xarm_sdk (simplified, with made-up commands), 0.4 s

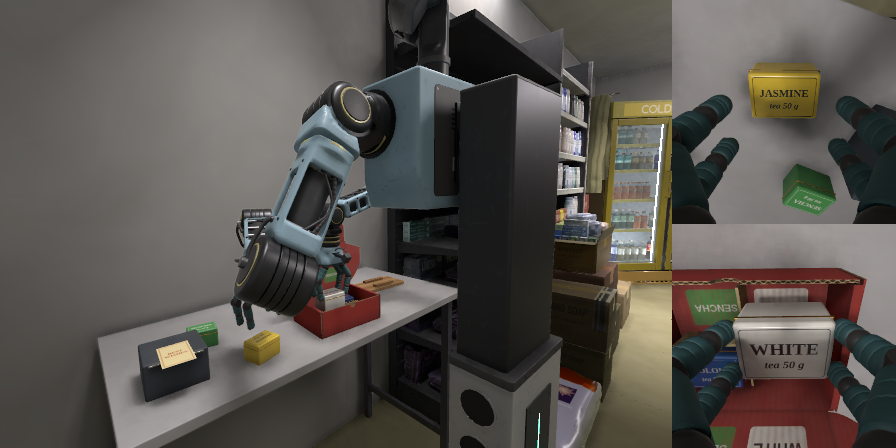R 350 65 109, 3 0 -100, 2 100 0, 66, tips 19 -41 131, 19 41 131, -19 42 131, -19 -41 131. L 331 286 107, 4 1 -100, -33 94 -1, 73, tips 19 45 131, 19 -45 131, -19 -44 131, -19 44 131. Base. Camera -344 564 398, 79 -60 -11, -61 -79 -3
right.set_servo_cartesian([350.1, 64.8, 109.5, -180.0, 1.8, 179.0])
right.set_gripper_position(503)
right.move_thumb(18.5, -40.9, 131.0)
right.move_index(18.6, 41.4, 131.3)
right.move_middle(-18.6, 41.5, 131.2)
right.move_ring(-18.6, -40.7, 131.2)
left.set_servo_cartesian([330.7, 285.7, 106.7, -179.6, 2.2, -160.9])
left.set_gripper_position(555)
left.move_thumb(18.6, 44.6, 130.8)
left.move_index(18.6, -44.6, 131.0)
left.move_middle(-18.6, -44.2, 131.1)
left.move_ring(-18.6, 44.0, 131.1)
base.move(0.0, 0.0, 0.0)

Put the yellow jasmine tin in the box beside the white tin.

right.set_servo_cartesian([349.8, 61.3, 98.9, -182.2, 1.9, 179.0])
right.set_gripper_position(391)
right.move_thumb(18.5, -24.4, 129.3)
right.move_index(18.6, 14.7, 127.3)
right.move_middle(-18.6, 13.8, 127.0)
right.move_ring(-18.6, -14.0, 127.0)
left.set_servo_cartesian([330.3, 285.1, 95.3, -179.7, 2.2, -160.9])
left.set_gripper_position(602)
left.move_thumb(18.6, 48.1, 130.8)
left.move_index(18.6, -48.1, 131.0)
left.move_middle(-18.6, -48.2, 131.1)
left.move_ring(-18.6, 48.5, 131.1)
